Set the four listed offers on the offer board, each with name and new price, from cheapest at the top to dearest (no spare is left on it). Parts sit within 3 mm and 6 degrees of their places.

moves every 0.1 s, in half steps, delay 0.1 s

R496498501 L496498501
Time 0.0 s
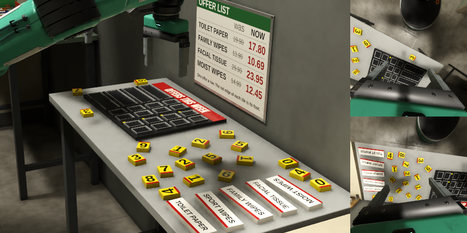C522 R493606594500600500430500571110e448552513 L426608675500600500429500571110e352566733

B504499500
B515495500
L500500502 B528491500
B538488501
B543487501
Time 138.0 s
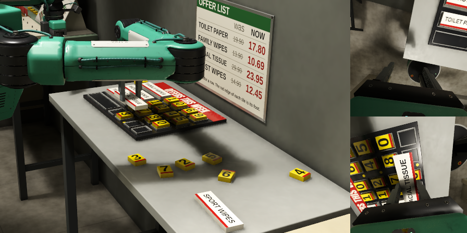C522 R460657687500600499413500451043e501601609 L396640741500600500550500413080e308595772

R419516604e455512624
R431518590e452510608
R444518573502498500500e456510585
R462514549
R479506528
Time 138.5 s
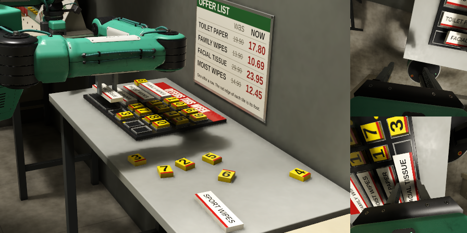C522 R441662711500600499413500450043e491603633 L396640741500600500550500413080e308595772

R492502510
R498500500
hold
R502498498
hold
hold
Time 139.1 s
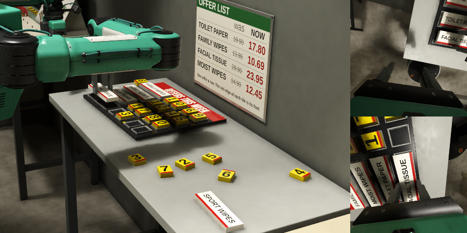C522 R438663716500600500413500450043e489604637 L396640741500600500550500413080e308595772

R501498496
R503498493
hold
hold
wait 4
R500512498e497498505 Le502490502
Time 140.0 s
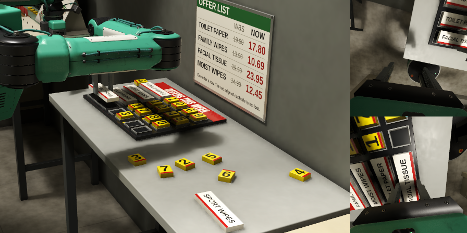C522 R439663715500600500413500450043e489604636 L396640741500600500550500413080e308595772

R498524498500500498500e493506507
R498524498
R500520498
R500514500
R500508498
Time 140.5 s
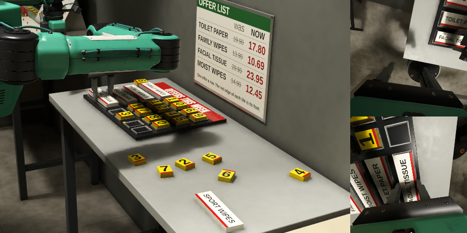C522 R438668715501600500413500450043e488606637 L396640741500600500550500413080e308593772

R500502498
R500502498500500500510
R500502498500500500509
hold
hold
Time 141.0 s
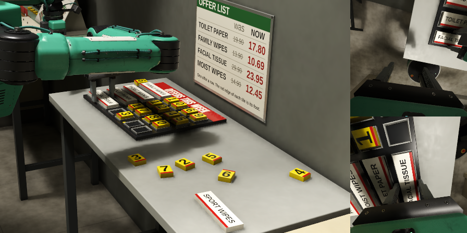C522 R438670715501600500413501450052e488607637 L396640741500600500550500413080e308593772

R501494496
R501482496
R502468498
R507460503
R515460505500500500508
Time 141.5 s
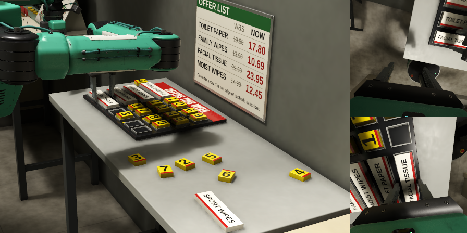C522 R439664716501600500413501450052e489604637 L396640741500600500550500413080e308593772

R531470513
R544482518
R551498521500500502500
R549508522e500500500
R535508516
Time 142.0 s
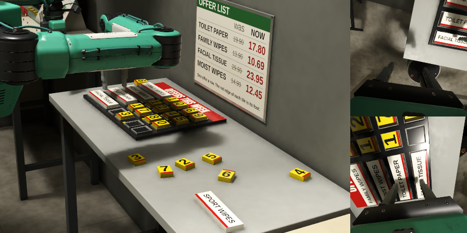C522 R449661721500600499413500450060e489602636 L396640741500600500550500413080e308593772

R520502509
R508500501
hold
hold
R500498498
hold
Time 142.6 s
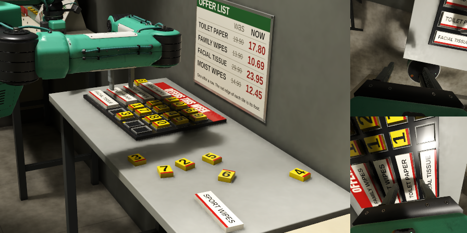C522 R453662723500600500413500450060e489602636 L396640741500600500550500413080e308593772

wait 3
R500512498500500500494
R499526496
R501530496
R502522498
R500514498502500500500
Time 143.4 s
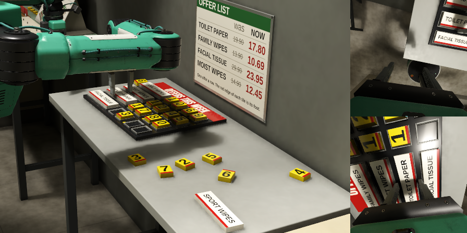C522 R453666723500600499413500450054e489605636 L396640741500600500550500413080e308593772

R499506496502500500480
hold
hold
hold
R500496498
R500484498
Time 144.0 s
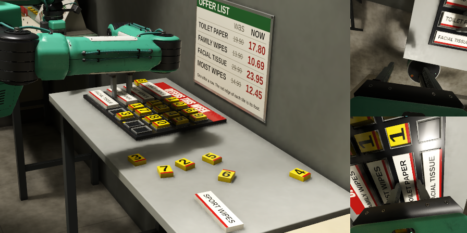C522 R453669722500600500413500450043e489606636 L396640741500600500550500413080e308593772

R500468498
R500460498
R500462498
R500474500
R498490500
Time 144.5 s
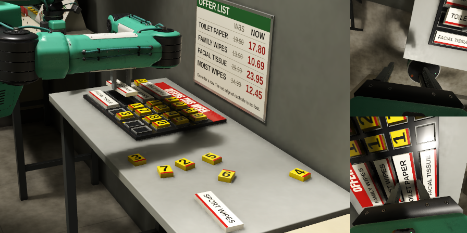C522 R453660723500600500413500450043e489602636 L396640741500600500550500413080e308593772

R498506500
R498514498
R498512498
R500506498
R500502498
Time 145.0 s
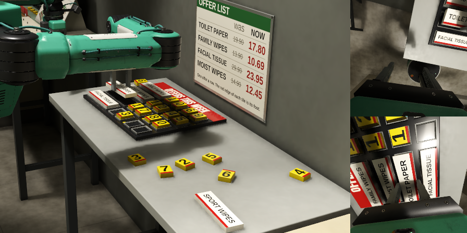C522 R453663723500600500413500450043e489603637 L396640741500600500550500413080e308593772

hold
hold
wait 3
R499510496502500502500
R499522496504500501500e503510493
R499524496
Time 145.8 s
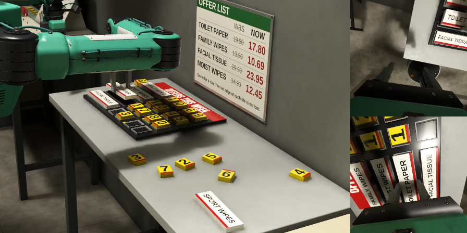C522 R453665723500600501413500450043e489604637 L396640741500600500550500413080e308593772

R500518498502500500500
R500514498
R500508498
hold
R499502496500500500510
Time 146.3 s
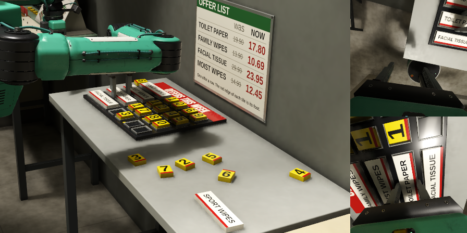C522 R453669723499600503413501450043e489606636 L396640741500600500550500413080e308593772

R499502496500500500509
R500500498
hold
R500496498
R500482498
R501468496
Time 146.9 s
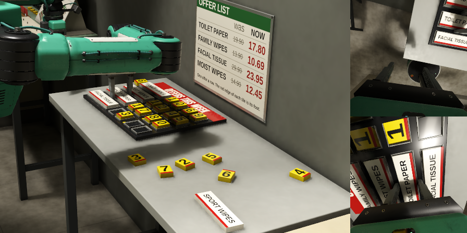C522 R453670723499600503413501450052e489607636 L396640741500600500550500413080e308593772

R505458485
R511454470500498500497
R525462445
R536472420500496500500e538482428
R544484396498494500500e542488407
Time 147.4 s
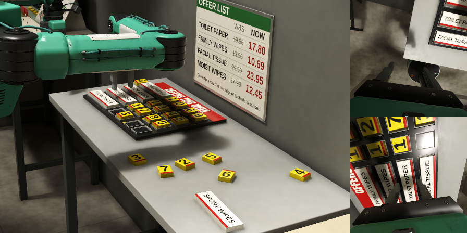C522 R457659715500600503414501449049e495601624 L396640741500600500550500413080e308593772

R551494379498494500500e541494389
R554500372498494500500e538498371
R556500372498494500500e529498367
R556500372498494500500e518496365
R554500372498494498500
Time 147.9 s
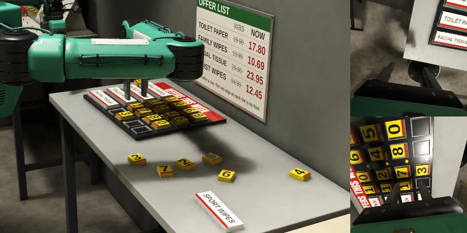C522 R471658682499600502417501444049e504599589 L396640741500600500550500413080e308594772

R554500372498494498500
R556500372498494500500
R556500372498494500500
R554500372498494500500e463490364
R554504372498494498500
